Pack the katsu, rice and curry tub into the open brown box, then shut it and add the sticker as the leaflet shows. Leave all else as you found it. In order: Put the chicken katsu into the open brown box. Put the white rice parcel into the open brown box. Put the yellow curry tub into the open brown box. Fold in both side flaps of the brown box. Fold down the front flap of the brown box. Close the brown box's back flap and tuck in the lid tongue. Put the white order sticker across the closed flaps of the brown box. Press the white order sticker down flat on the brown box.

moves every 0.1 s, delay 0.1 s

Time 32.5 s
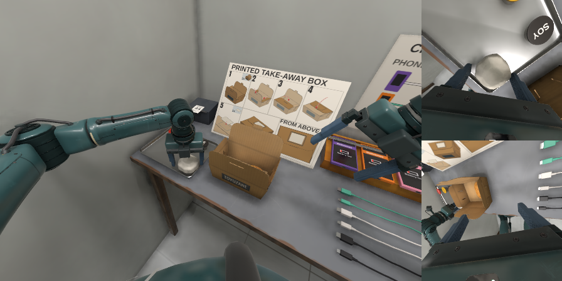C540 R563571313460588524576547455110e629547243 L475614349499599510600500507084e409560310 E508540

hold
hold
hold
hold
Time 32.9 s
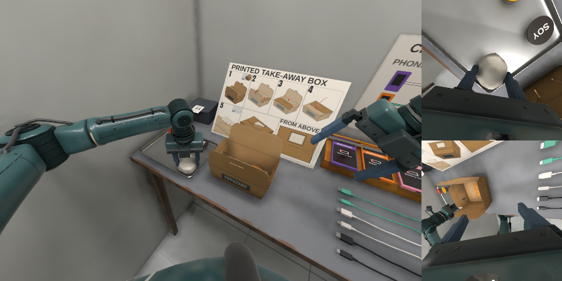C540 R563571313460588524576547455110e629547243 L475614349499599510600500507058e409560310 E508540

L500500500500500500497
L500495500
L500485500
L501472502
L503460504
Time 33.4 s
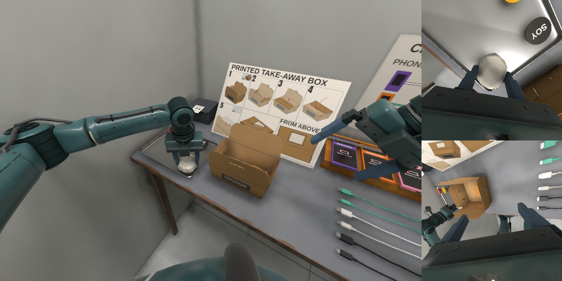C540 R563571313460588524576547455110e629547243 L475612349499599510600500507057e409559310 E508540

L510455512e513477509
L519459523e527477513
L527465530500499500500e539479515
L533470528e544481513
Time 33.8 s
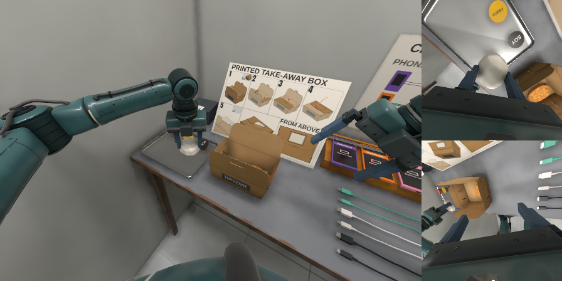C540 R563571313460588524576547455110e629547243 L479595355499599511600500507057e415550314 E508540

L539476515
L545485496
L549494482
L549498475
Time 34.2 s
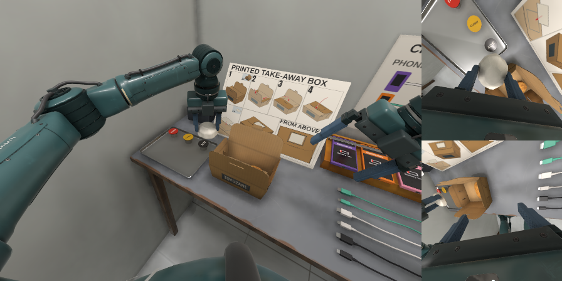C540 R563571313460588524576547455110e629547243 L495585361499600510600500508057e432545318 E508540

L545499474
L539500476e528497499
L528500483500499500500
L515500491
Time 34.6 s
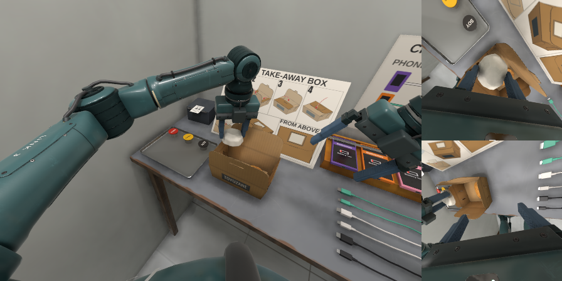C540 R563571313460588524576547455110e629547243 L514585351499599510600500508057e446544318 E508540

hold
hold
L500499500
hold
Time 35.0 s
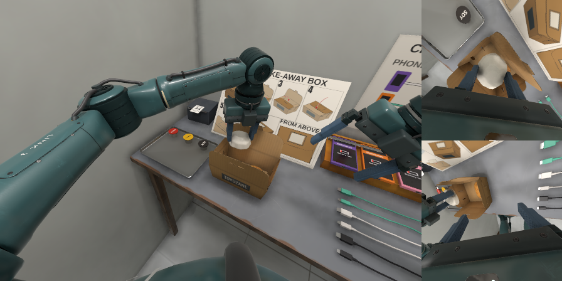C540 R563571313460588524576547455110e629547243 L518585349499599510600500509057e449544318 E508540

hold
L499513500500501500500
L499527501500502500500
L499538502500502500500
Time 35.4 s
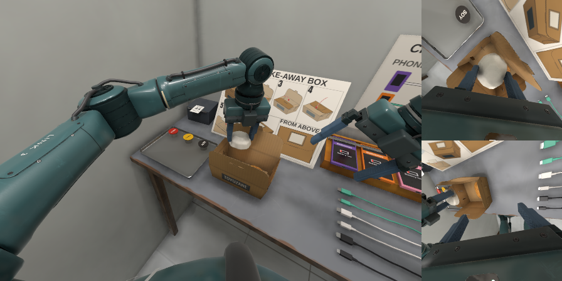C540 R563571313460588524576547455110e629547243 L518586349499599510600500508057e449545318 E508540

L500540503
L500539502
L500534502
L500526502e501509499
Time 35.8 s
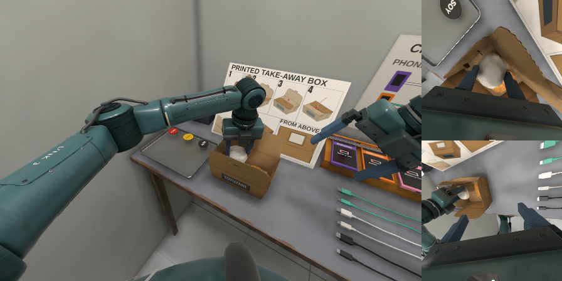C540 R563571313460588524576547455110e629547243 L518603349499599510600500506057e448553317 E508540

L500519501
L500514500
L500513499
L500508500
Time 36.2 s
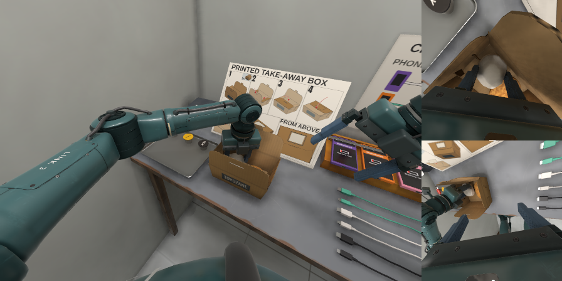C540 R563571313460588524576547455110e629547243 L518612350499599510600500506057e449557317 E508540

hold
hold
L500500500500500500513
hold
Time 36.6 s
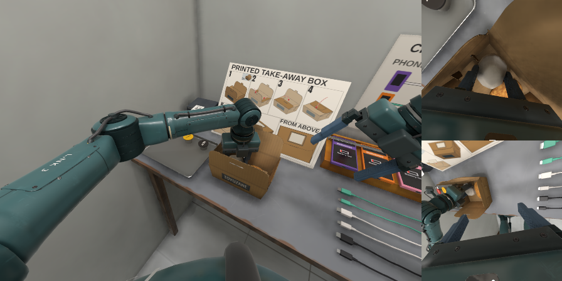C540 R563571313460588524576547455110e629547243 L518614350499599510600500506057e449558316 E508540

hold
hold
hold
L500493500
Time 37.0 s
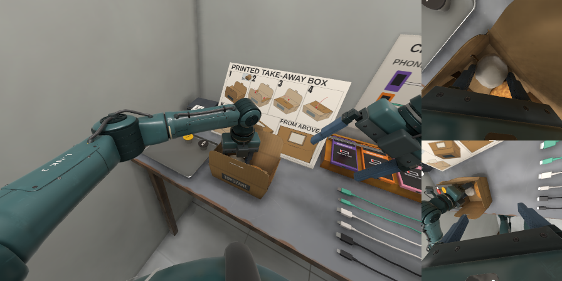C540 R563571313460588524576547455110e629547243 L518614350499599510600500506070e449558316 E508540

L500483500
L500471499
L500463497
L500456497500501500500
